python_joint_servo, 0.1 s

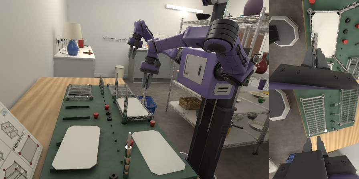R joints 116 72 93 117 -33 -128 0, 443 -296 263, 21 0 -98, 98 3 21, 20. L joints 124 26 69 110 -43 -90 3, 435 42 156, 12 2 -99, 98 -18 11, 16. Torso joints 673. Base. Camera 728 832 407, -27 -91 -32, -96 25 10
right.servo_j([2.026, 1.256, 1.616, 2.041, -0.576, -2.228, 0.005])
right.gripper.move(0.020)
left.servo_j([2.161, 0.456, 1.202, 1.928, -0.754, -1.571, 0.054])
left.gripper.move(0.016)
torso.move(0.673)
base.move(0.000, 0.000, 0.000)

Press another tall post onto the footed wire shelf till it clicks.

left.servo_j([2.076, 0.463, 1.292, 1.851, -0.700, -1.456, -0.039])
left.gripper.move(0.000)
